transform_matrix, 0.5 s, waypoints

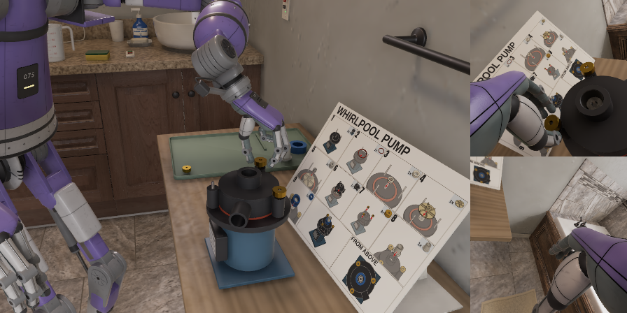R 392 -344 222, 0 0 -100, 100 0 0, 96, tips 15 -12 123, 21 106 124, 4 106 125, -13 107 122. L 535 131 206, 0 -1 -100, -98 -18 0, 29, tips 15 -25 125, 24 -68 125, 6 -69 125, -10 -41 65. Base. Camera 828 -571 596, -40 80 -45, 89 45 1
right matrix: 0.000 1.000 0.000 0.392 1.000 0.000 -0.001 -0.344 -0.001 0.000 -1.000 0.222; gripper: 0.096; thumb: 0.015 -0.012 0.123; index: 0.021 0.106 0.124; middle: 0.004 0.106 0.125; ring: -0.013 0.107 0.122
left matrix: 0.184 -0.983 -0.003 0.535 -0.983 -0.184 -0.006 0.131 0.005 0.004 -1.000 0.206; gripper: 0.029; thumb: 0.015 -0.025 0.125; index: 0.024 -0.068 0.125; middle: 0.006 -0.069 0.125; ring: -0.010 -0.041 0.065
base: 0.000 0.000 0.000

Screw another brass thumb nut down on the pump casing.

right matrix: 0.000 1.000 0.000 0.391 1.000 0.000 0.000 -0.344 0.000 0.000 -1.000 0.222
left matrix: 0.965 -0.262 -0.002 0.535 -0.262 -0.965 -0.005 0.131 0.000 0.005 -1.000 0.206; gripper: 0.028; middle: 0.006 -0.068 0.125; ring: -0.010 -0.041 0.066
